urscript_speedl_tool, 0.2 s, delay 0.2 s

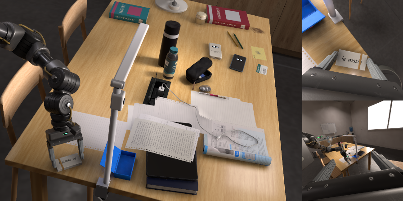R -560 589 416, 79 7 61, 61 -11 -78, 110. L -136 1049 870, 21 90 -38, -87 0 -49, 89. Camera 1072, 10 64 76, 99 -15 0

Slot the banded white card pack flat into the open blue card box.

speedl(in_tool([0.000, 0.000, 0.000, 0.00, 0.00, 0.00]), a=5) # right
rq_move(0) # right
speedl(in_tool([0.050, -0.020, -0.104, 0.00, 0.00, 0.00]), a=5) # left
rq_move(63) # left
